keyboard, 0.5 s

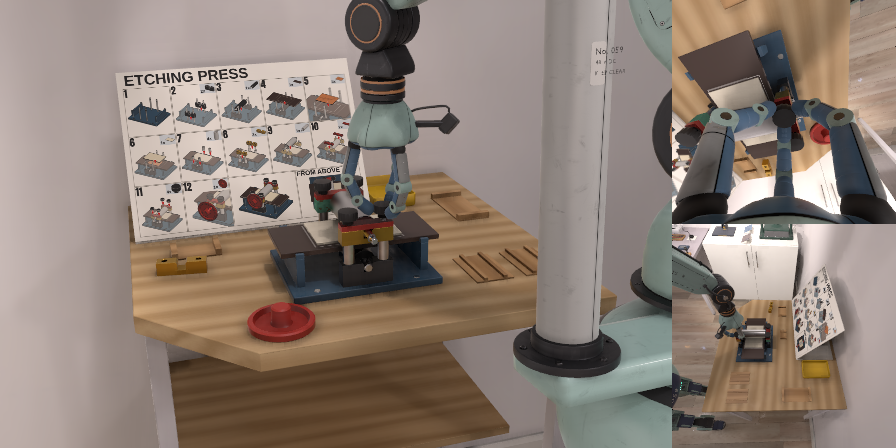R 58 355 979, 0 100 0, -52 0 -86, 22, tips 0 -19 146, 17 9 146, -17 10 146. Base. Camera 482, -1 36 93, 100 2 0

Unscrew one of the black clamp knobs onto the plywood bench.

> k1 q62 x1 thumb 0 -10 4 index 13 9 6 middle -13 7 6
